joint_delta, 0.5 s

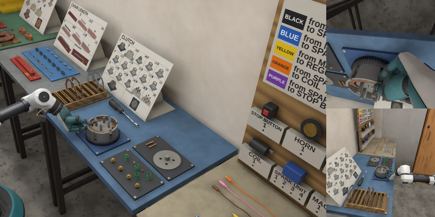R joints -2 28 96 -8 -59 -123, 462 -521 930, 73 -68 -9, -3 10 -99, 0, tips 15 37 124, 16 54 126, 6 45 63, -10 43 56, -22 42 51. Torso joints 432. Base. Camera -190 -1542 1852, 61 56 -57, 71 -70 7

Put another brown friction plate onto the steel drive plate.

R455509575496462520502t500497499i499505499m500500501r500500501l501499501 B500500500
